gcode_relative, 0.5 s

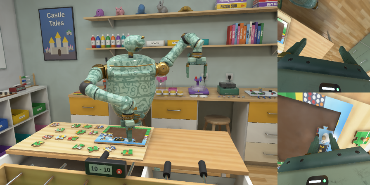R 546 -73 35, 0 1 -100, 99 11 0, 34. L 354 415 359, 0 0 -100, 0 100 0, 110. Base. Camera 1690 -174 555, -97 14 -21, 15 99 -2

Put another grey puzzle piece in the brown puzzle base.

T1 G91 G1 X13.0 Y-20.2 Z27.5 A0.0 B0.0 C5.8 S33.6
